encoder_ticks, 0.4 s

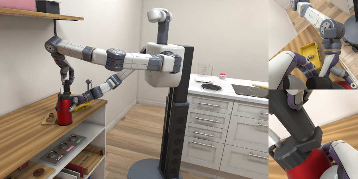R joints 48 3 -69 76 -19 -51 145, 671 153 88, 51 77 -39, 83 -55 1, 70, tips 15 5 124, 21 89 125, 4 91 125, -12 92 122, -27 89 109. L joints 94 12 -79 38 108 -103 -94, 651 114 232, 12 17 -98, 56 81 21, 29, tips 15 -25 124, 24 -69 125, 6 -69 125, -10 -42 56, -22 -42 51. Torso joints 726. Base. Camera 568 1256 546, -25 -92 -29, -97 25 6
2589,2079,1264,2916,1836,1469,3696,70,15,5,124,21,89,125,4,91,125,-12,92,122,-27,89,109,3112,2184,1151,2480,3279,879,981,29,15,-25,124,24,-69,125,6,-69,125,-10,-42,56,-22,-42,51,726,0,0,2048

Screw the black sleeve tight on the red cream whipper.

2589,2081,1264,2916,1838,1472,3696,55,16,48,116,20,68,124,4,77,123,-11,84,122,-27,90,109,3113,2184,1150,2480,3279,878,980,42,15,-18,124,23,-75,125,6,-76,125,-10,-41,62,-22,-41,54,726,0,0,2048
